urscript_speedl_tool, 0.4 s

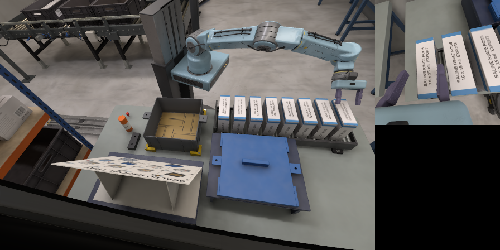R 576 611 514, -14 62 -77, -99 -2 16, 61. Base. Camera 813, -9 80 59, 99 12 0

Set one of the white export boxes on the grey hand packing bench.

speedl(in_tool([-0.005, -0.003, 0.014, 0.00, 0.00, 0.00]), a=5)
rq_move(38)
set_base([0.000, 0.000, 0.000])
